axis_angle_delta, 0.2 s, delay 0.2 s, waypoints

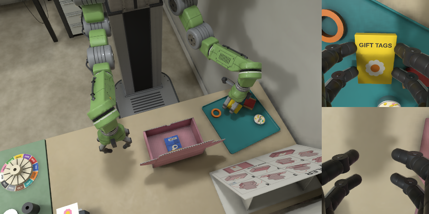R 556 -246 920, 0 0 -100, 1 100 0, 40, tips 19 -28 147, 18 28 147, -18 28 147, -18 -27 146. L 486 305 828, 0 0 -100, -53 85 0, 45, tips 18 30 146, 18 -31 146, -18 -30 146, -18 30 146. Base. Camera 925 -188 1826, -46 15 -88, 30 95 1

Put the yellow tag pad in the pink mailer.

right position: 0.0 0.0 0.0; rotation: 0.55 0.81 -0.22 0.4; gripper: 4.1; thumb: 0.0 0.0 0.0; index: 0.0 0.0 0.0; middle: 0.0 0.0 0.0; ring: 0.0 -0.1 0.0
left position: 4.9 -7.6 4.3; rotation: 0.01 0.00 -1.00 12.4; gripper: 3.0; thumb: 0.0 -1.2 -0.3; index: 0.0 1.7 -0.4; middle: 0.0 1.6 -0.4; ring: 0.0 -1.6 -0.4
base: 0.1 0.1 0.0
